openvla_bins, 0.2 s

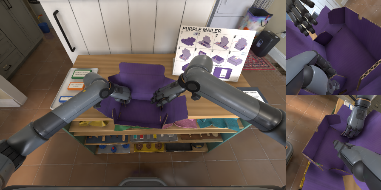R 142 44 599, 28 65 71, -91 -6 42, 27, tips 58 103 74, 33 143 96, 6 152 103, -22 144 97. L -103 34 712, -5 38 92, -100 4 -7, 0, tips 17 -41 123, 24 -56 125, 6 -52 124, -13 -50 120. Base. Head 0 53. Camera 1466, 0 -61 -79

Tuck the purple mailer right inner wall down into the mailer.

103 120 110 134 127 150 74 128 128 128 128 128 128 128 128 128 128 128 128 128 128 128 128 128 128 0 128 128 128 128 128 128 128 128 128 128 128 128 128 128 128 128 128
